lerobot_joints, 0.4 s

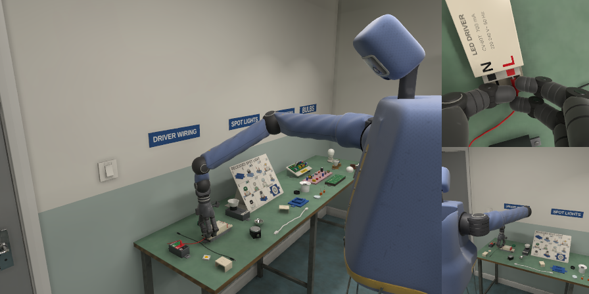R joints 91 36 -116 87 -67 7 -5, 799 -258 834, -10 3 -99, -83 54 10, 0, tips 0 -11 159, 15 9 161, -15 3 159. Torso joints 779. Base. Camera 170 916 1584, 41 -88 -22, -91 -42 -2
{"j1.pos": 90.7, "j2.pos": 35.7, "j3.pos": -115.6, "j4.pos": 87.0, "j5.pos": -66.8, "j6.pos": 7.2, "j7.pos": -5.4, "grip.pos": 0, "thumb_x.pos": 0.0, "thumb_y.pos": -11.1, "thumb_z.pos": 158.9, "index_x.pos": 15.2, "index_y.pos": 8.6, "index_z.pos": 160.9, "middle_x.pos": -15.2, "middle_y.pos": 2.7, "middle_z.pos": 159.0, "t1.pos": 779.3, "forward.pos": 0.0, "left.pos": 0.0, "turn_left.pos": 0.0}

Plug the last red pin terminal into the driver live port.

{"j1.pos": 90.7, "j2.pos": 35.7, "j3.pos": -115.6, "j4.pos": 86.9, "j5.pos": -66.8, "j6.pos": 7.2, "j7.pos": -5.7, "grip.pos": 0, "thumb_x.pos": 0.0, "thumb_y.pos": -11.9, "thumb_z.pos": 157.4, "index_x.pos": 15.2, "index_y.pos": 9.2, "index_z.pos": 159.5, "middle_x.pos": -15.2, "middle_y.pos": 8.7, "middle_z.pos": 159.2, "t1.pos": 779.3, "forward.pos": 0.0, "left.pos": -0.1, "turn_left.pos": 0.0}
